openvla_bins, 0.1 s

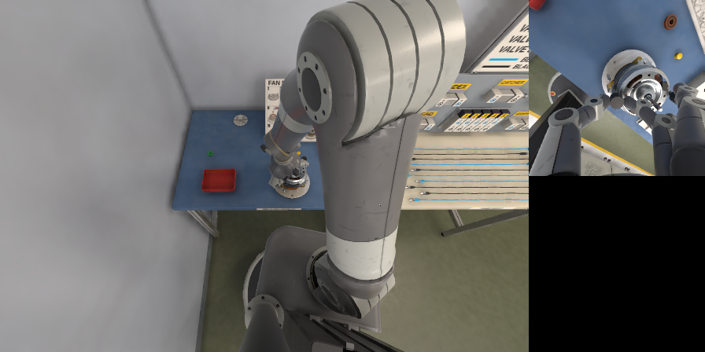R 81 3 829, 11 36 93, 70 -69 19, 20, tips 0 -23 176, 30 101 174, 0 21 178, -30 101 174. Base. Camera 873, 0 -47 -88

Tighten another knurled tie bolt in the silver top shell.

128 128 128 128 149 168 9 128 128 128 128 128 128 128 128 128 128 128 128 128 128 128
